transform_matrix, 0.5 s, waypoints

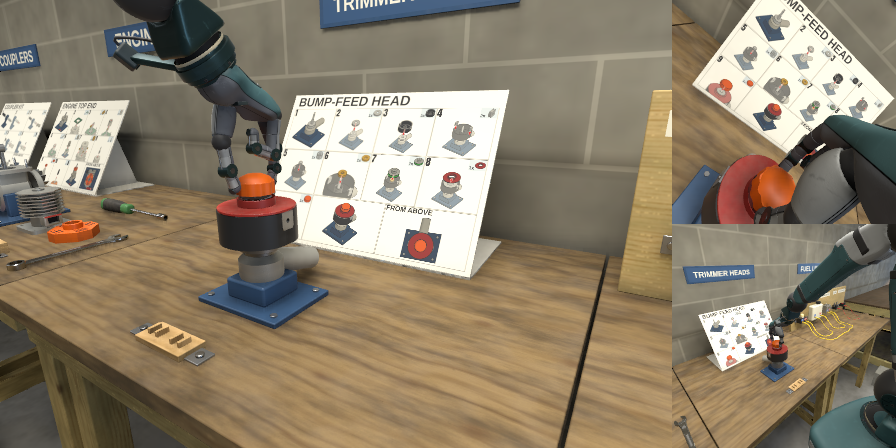R 519 149 165, 0 0 -100, 96 28 0, 27, tips 15 18 124, 16 75 125, 6 45 63. Base. Camera 324 -363 263, 50 82 -29, 85 -53 -2
matrix: -0.276 0.961 -0.003 0.519 0.961 0.276 -0.001 0.149 0.000 -0.003 -1.000 0.165; gripper: 0.027; thumb: 0.015 0.018 0.124; index: 0.016 0.075 0.125; middle: 0.006 0.045 0.063
base: 0.000 0.000 0.000

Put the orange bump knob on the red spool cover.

matrix: -0.279 0.960 0.000 0.519 0.960 0.279 0.000 0.148 0.000 0.000 -1.000 0.168; gripper: 0.040; thumb: 0.015 0.006 0.124; index: 0.015 0.086 0.125; middle: 0.006 0.044 0.066
